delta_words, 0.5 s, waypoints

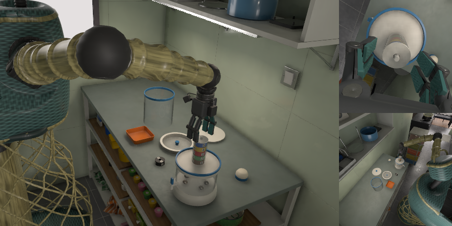R 158 600 986, 0 100 0, 73 0 68, 74. Base. Camera 884, 3 47 88, 100 -7 0

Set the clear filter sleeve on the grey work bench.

R down 32 tipaway 0 B500500500
